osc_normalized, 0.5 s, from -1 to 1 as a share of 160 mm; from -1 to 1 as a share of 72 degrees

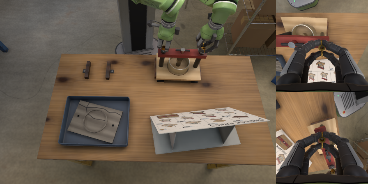R 513 5 1038, -1 0 -100, -86 51 0, 0, tips 18 -6 147, 18 8 147, -18 7 146, -18 -7 146. L 565 188 1036, 0 -1 -100, 27 96 -1, 0, tips 18 6 147, 18 -9 146, -18 -7 146, -18 8 146. Base. Camera 1066 -238 1790, -41 8 -91, 22 98 -2

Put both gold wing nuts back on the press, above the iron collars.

[0.006, 0.000, -0.064, 0.000, 0.000, 0.000, 1.00, 0.000, 0.000, 0.000, 0.000, 0.000, 0.000, 0.000, 0.000, 0.000, 0.000, 0.000, 0.000, 0.000, -0.001, -0.061, 0.008, -0.004, 0.007, 1.00, 0.000, 0.000, 0.000, 0.000, 0.000, 0.000, 0.000, 0.000, 0.000, 0.000, 0.000, 0.000, 0.000, 0.000, 0.000]
